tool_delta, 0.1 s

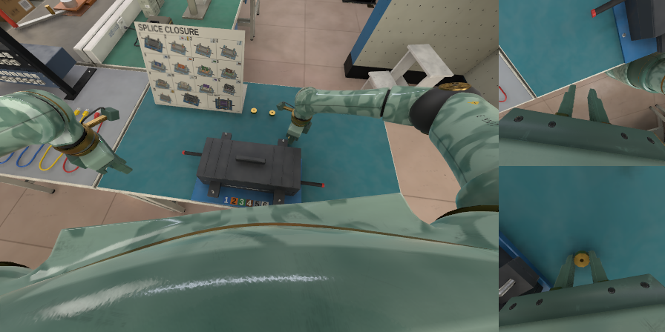R 180 600 393, 0 100 1, 43 -1 90, 27. L -357 432 190, 1 100 1, 72 0 -69, 24. Base. Camera 615, 0 92 40, 100 0 0

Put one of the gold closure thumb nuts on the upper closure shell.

R499501491500500500473 L500500500
